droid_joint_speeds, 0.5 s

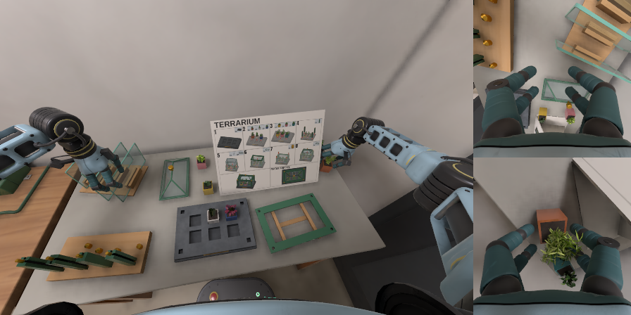R joints 66 48 -81 46 -85 64 100, 583 -426 43, 15 15 -98, 26 95 19, 51, tips 19 -34 131, 19 34 131, -19 34 131, -19 -34 131. L joints 68 76 -72 105 -96 88 44, 443 378 170, 0 0 -100, 96 28 0, 46, tips 19 31 132, 19 -31 131, -19 -30 131, -19 30 131. Torso joints 763. Base. Head -3 51. Camera 130 -3 638, 63 -3 -77, -5 -100 0

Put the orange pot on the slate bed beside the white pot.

[0.00, -0.01, 0.00, -0.01, 0.00, 0.00, 0.00, 0.79, 0.000, 0.029, -0.006, 0.000, -0.042, -0.010, 0.000, -0.043, -0.008, 0.000, 0.043, -0.010, 0.00, 0.00, 0.00, 0.00, 0.00, 0.00, 0.00, 0.59, 0.000, 0.000, 0.000, 0.000, 0.000, 0.000, 0.000, 0.000, 0.000, 0.000, 0.000, 0.000, 0.000, 0.000, 0.000, 0.000, 0.00, 0.00]
